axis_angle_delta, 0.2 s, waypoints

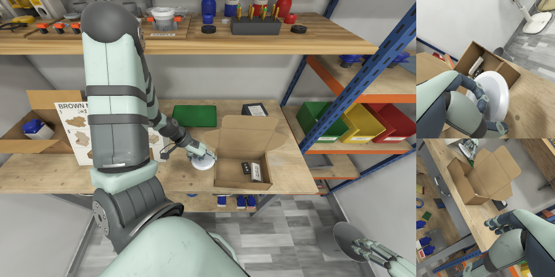R 357 -270 1059, 12 19 -97, 44 87 22, 81, tips 12 -9 104, 17 85 106, 3 88 105, -11 89 102. L 317 285 1008, 0 -1 -100, -54 84 -1, 50, tips 11 -6 104, 16 -26 71, 2 -111 100, -7 -27 56. Base. Head 41 52. Camera 109 50 1550, 47 41 -78, 66 -75 0

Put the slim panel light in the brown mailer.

right position: 0.0 0.0 0.0; rotation: 1.00 0.05 -0.01 0.1; gripper: 8.0; thumb: 0.0 0.1 0.0; index: 0.0 0.4 -0.1; ring: 0.0 0.0 0.0
left position: 2.3 -4.0 0.4; rotation: 0.09 0.28 0.95 2.0; gripper: 3.5; thumb: 0.0 -1.8 -0.2; index: 0.0 0.0 0.0; middle: 0.1 1.4 0.6; ring: 0.0 0.0 0.0
base: 0.0 0.0 0.0
